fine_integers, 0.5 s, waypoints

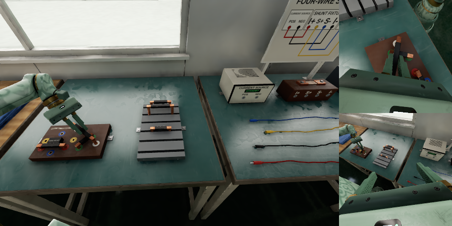R 365 -212 415, 55 60 -58, 78 -61 11, 110. L 404 454 68, -19 -60 -77, -95 31 -1, 15. Base. Camera 159 22 518, 68 20 -71, 28 -96 0
36450,-21230,41496,-22528,-11832,-12351,11000,40441,45372,6806,14881,-20576,5428,1456,0,0,0

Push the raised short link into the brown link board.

36393,-21187,41497,-22526,-11817,-12391,11000,40441,45372,6606,14863,-20544,5412,2457,1,11,0
